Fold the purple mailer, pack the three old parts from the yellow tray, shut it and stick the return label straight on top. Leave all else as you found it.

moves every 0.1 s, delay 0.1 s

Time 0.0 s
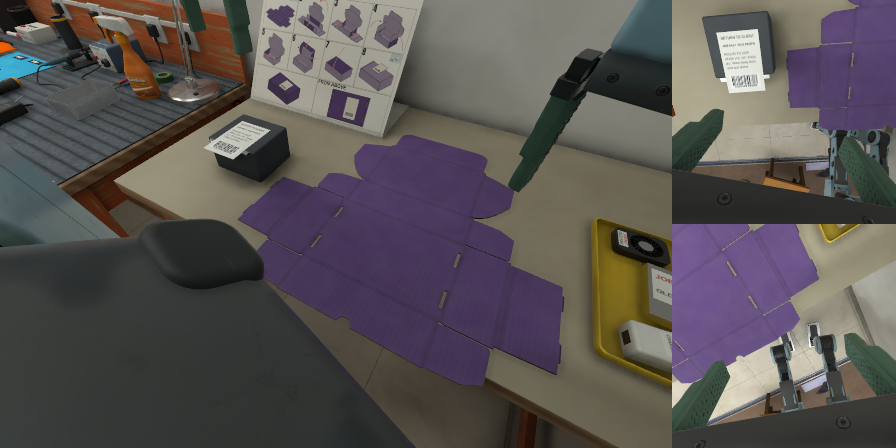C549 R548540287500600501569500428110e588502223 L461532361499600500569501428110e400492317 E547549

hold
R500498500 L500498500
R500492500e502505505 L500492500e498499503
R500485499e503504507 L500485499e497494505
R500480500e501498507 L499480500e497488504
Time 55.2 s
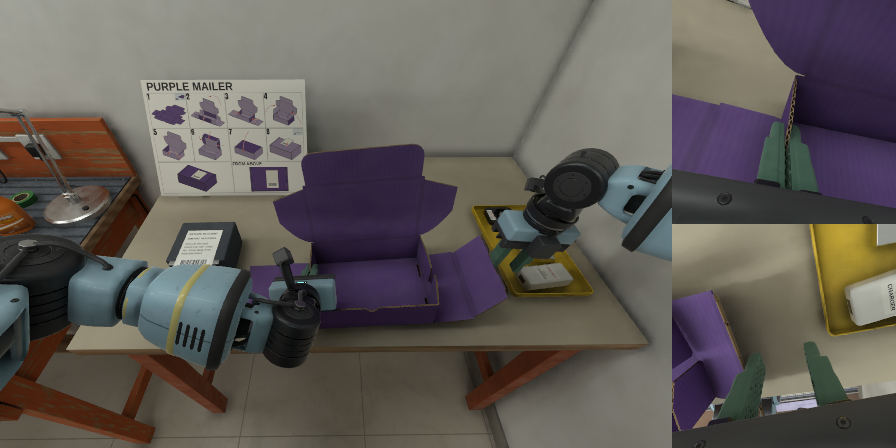C547 R579618334491600500600509500042e630553272 L487629341504553585600491501002e413573297 E500547

R470487500500500497500 L503505497502500507500
R468490500500500497508 L503505498502501507500
R466493500500500496500
R465495501501500496508
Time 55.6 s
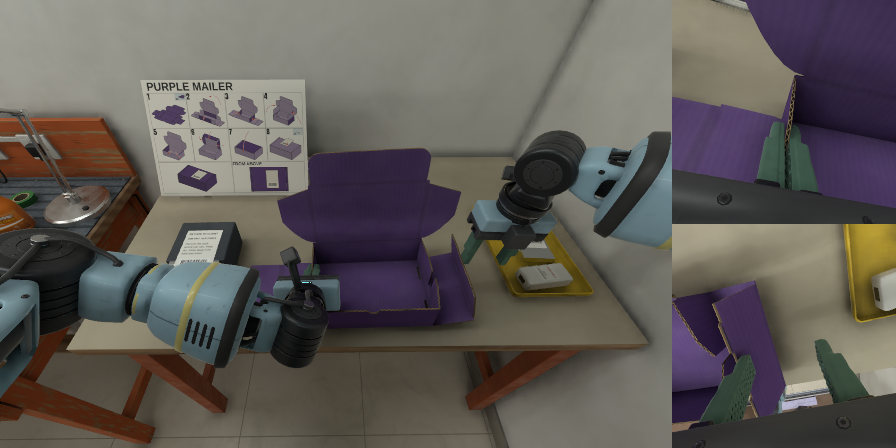C547 R565613334497600500600503500060e622550282 L487629341500554584600499501002e416573298 E500547

R467498500505500498500
R471501500510500499507e490499509
R476507500512500500500e494501505
R480513501513500500500
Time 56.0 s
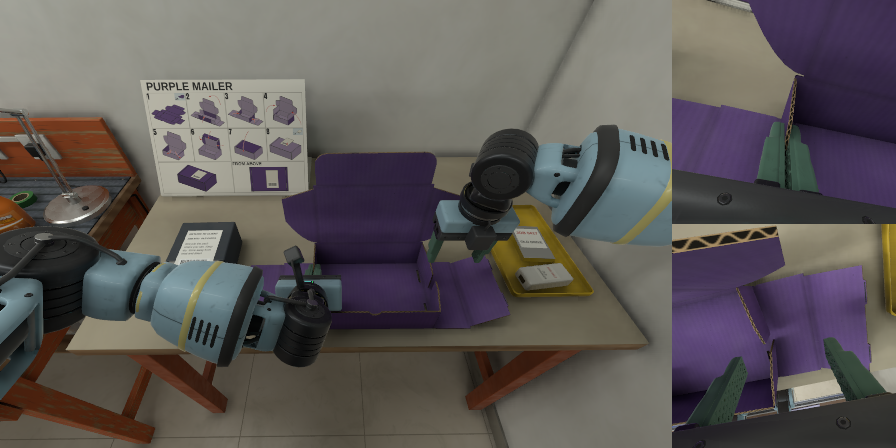C547 R553612334500600508600500500074e617550286 L488629341500554584600499501002e416572298 E500547

R484517500513500500500
R487518500513500500500
R491520500513500500500
R494521501513500500486
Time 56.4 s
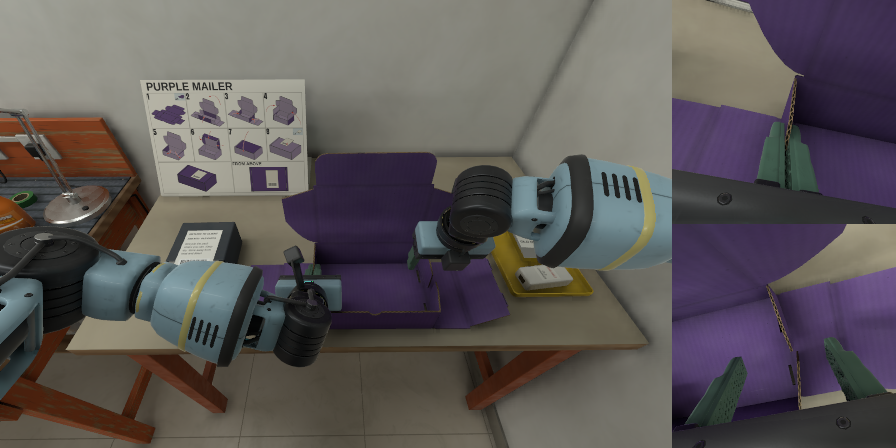C547 R545618334500596527600500500074e615554287 L488629341500554584600499501002e416572298 E500547

R496522501513500500500
R496522500513500500474
R498522500513500500500
R501520500512500500483e501514495
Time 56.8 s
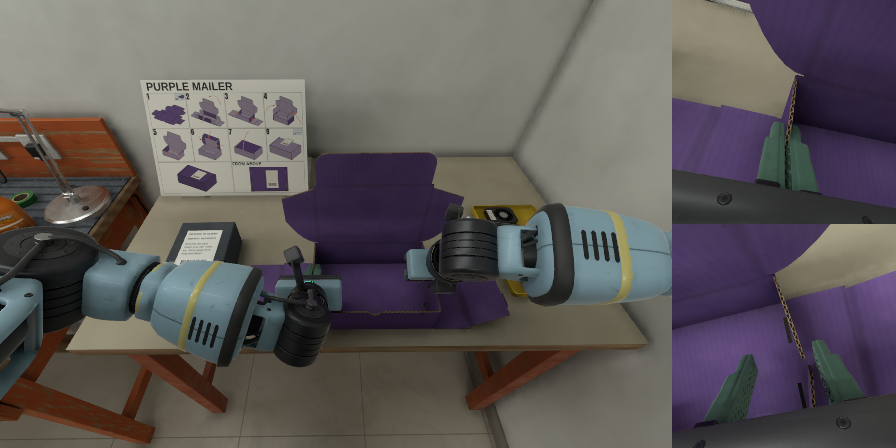C547 R543627334500589545600500500046e615561286 L488629341500554584600499501002e416572298 E500547

R504516499507500499500
R505515496501500498487
R507515495498500498500
R505513494497500499482
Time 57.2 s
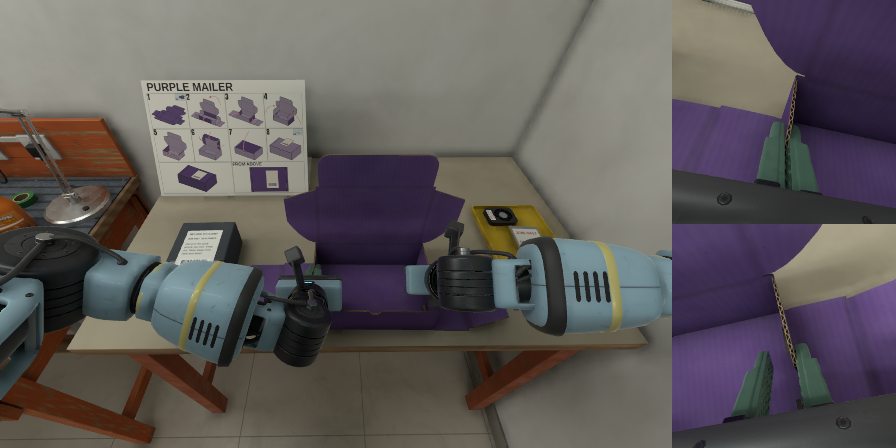C547 R545631335501582557600498500017e615564285 L488629341500554584600500500002e416573298 E500547

R506511494
R502509494
R503508494
R503506494
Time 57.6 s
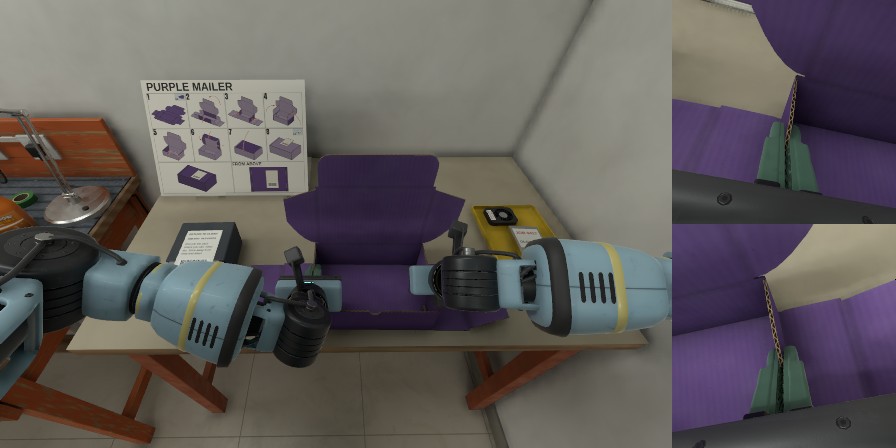C547 R546631335501583556600498501002e617564284 L488629341500554584600500500002e416573298 E500547

hold
R502505495
hold
hold
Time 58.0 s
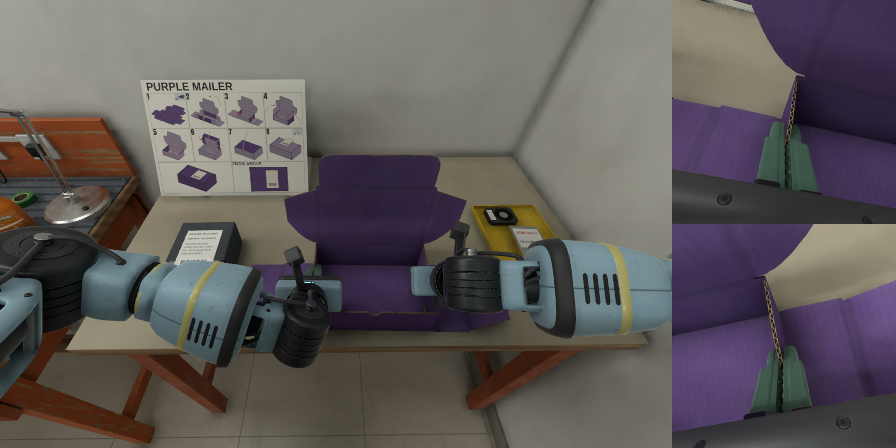C547 R546631335500583556600499501002e617564283 L488629341501554584600500499002e416572298 E500547

R501502498498500497510
R501496499497500497508
R501481498494500498500
R501467495490501500497
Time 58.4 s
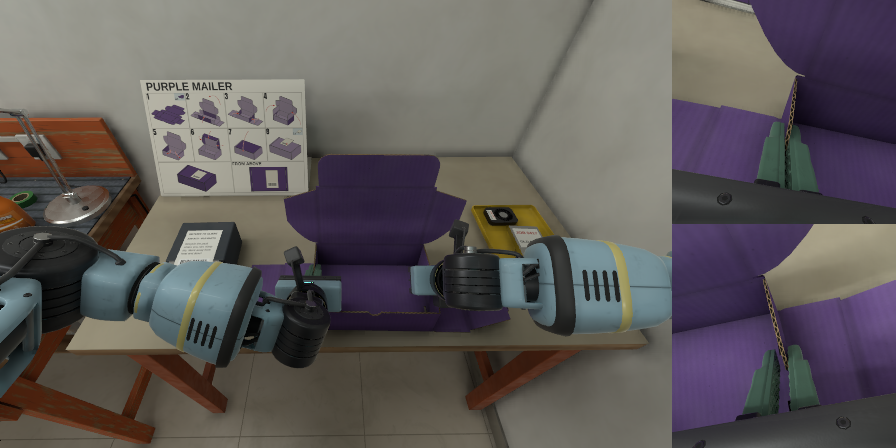C547 R546630334502584554600497501010e617563283 L488629341500553584600500500002e416572298 E500547

R508470483483501500500e509475498
R515481470477501501495e513477493
R518499465475501502500e512488490
R516516467475501502500
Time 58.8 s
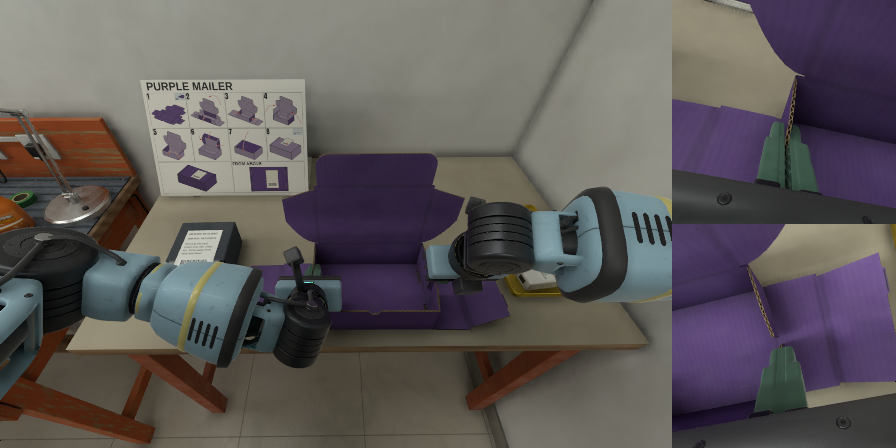C547 R551619325501595531600499500000e621554282 L488629341500553585600500501002e416572298 E500547

R511531478482501501500
R504537491490501501500
R489525505
R475508514499500500500
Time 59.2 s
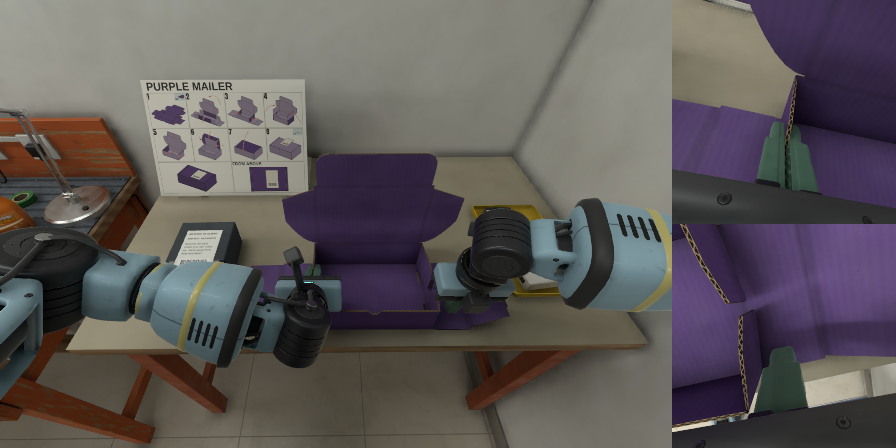C547 R554632318500600509600500499000e622558280 L487629341500553585600500501002e416573298 E500547

R468500510e474502522 L499505498502500500500
R468500500e477501518
R474500493
R480501488
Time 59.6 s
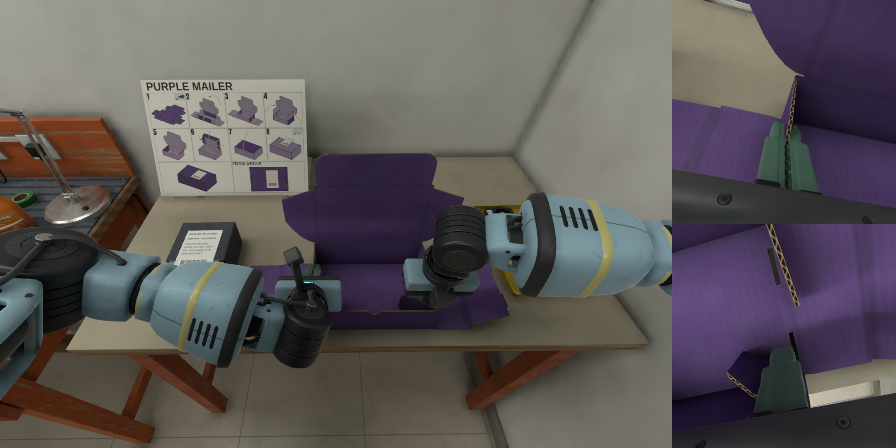C547 R541632320500600509600500499000e612560288 L488629341499553585600500501002e416573298 E500547

R486501487
R491500489
R496500493
R499500498
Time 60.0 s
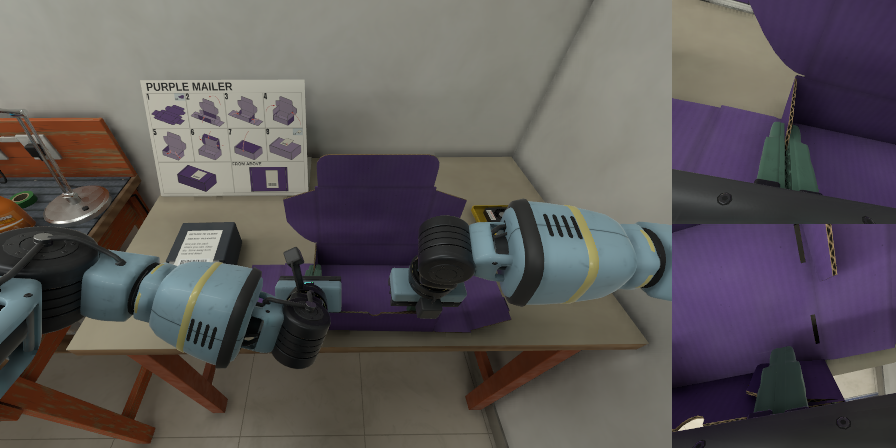C547 R536632316500600509600500499000e609561290 L488629341501553585600499499002e416572298 E500547

R507497507 L497505499
R516492516
R526484516
R532479510
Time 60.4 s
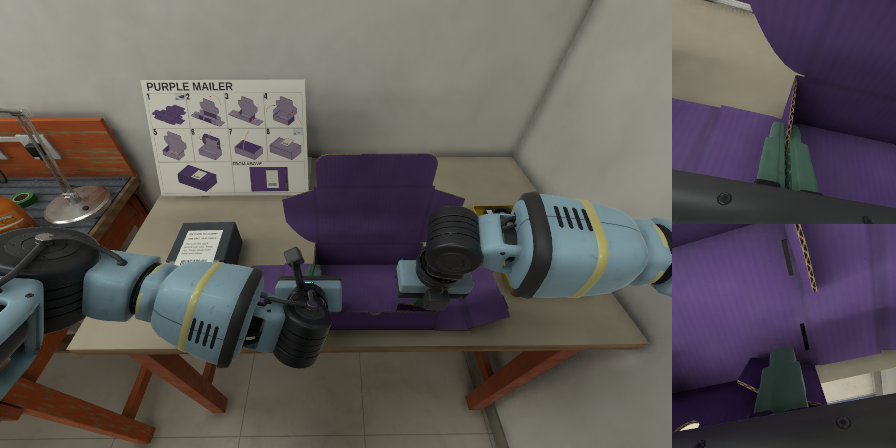C547 R540630320500600509600500499000e611560289 L488629341500553585600500501002e416573298 E500547

R537475509499500501500e527482481
R540473512499500502500e527481479
R544479514498500504500e527486475
R547489514497500505500
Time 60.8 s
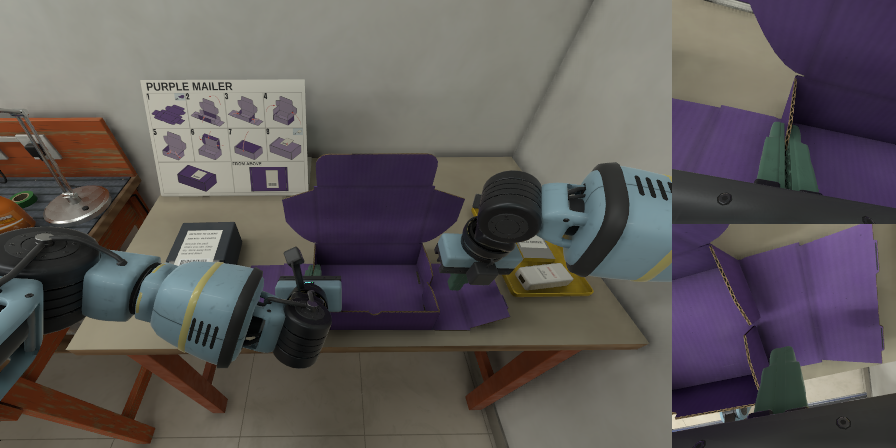C547 R557619325498600508600502499000e622553282 L488629341499553585600500501002e416573298 E500547

R549499513496500505500
R548509512496499505500
R544520510497499505500
R538529508497500505500
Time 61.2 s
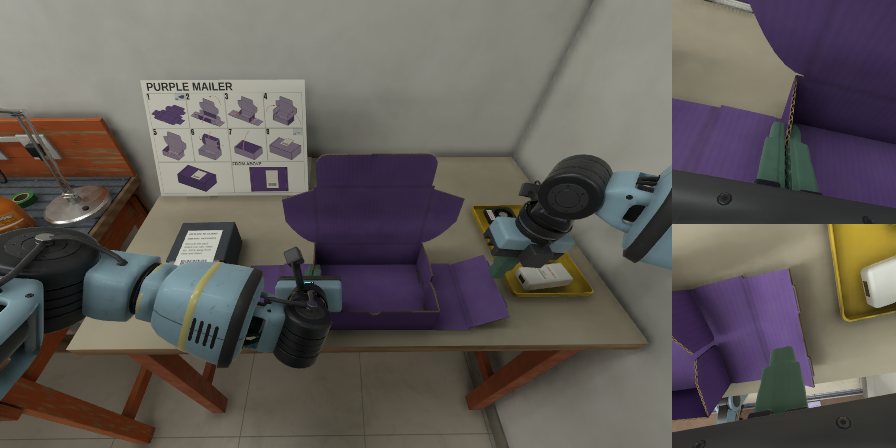C547 R578620330490599502599510499000e631552271 L488629341499553584600500501002e416573298 E500547

R523540505
R508545503e495514504
R500531501e495508505
R499511501
